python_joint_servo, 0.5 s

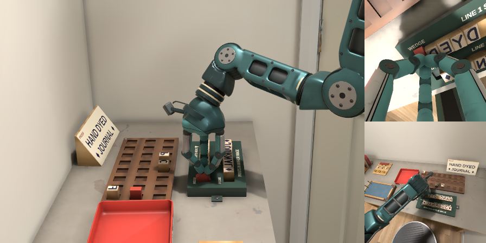R joints 59 2 98 36 -82 114, 309 -264 57, 1 -2 -100, -99 -12 0, 0, tips 0 -7 153, 6 3 151, -8 5 154. Torso joints 781. Camera 713 736 601, -31 -87 -37, -94 35 -3
arm.servo_j([1.032, 0.042, 1.702, 0.627, -1.431, 1.998])
arm.gripper.move(0.000)
arm.move_thumb(0.000, -0.007, 0.153)
arm.move_index(0.006, 0.003, 0.151)
arm.move_middle(-0.008, 0.005, 0.154)
torso.move(0.781)

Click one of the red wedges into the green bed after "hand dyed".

arm.servo_j([0.987, 0.050, 1.765, 0.561, -1.493, 2.070])
arm.gripper.move(0.030)
arm.move_thumb(0.000, -0.027, 0.153)
arm.move_index(0.023, 0.014, 0.153)
arm.move_middle(-0.024, 0.014, 0.153)
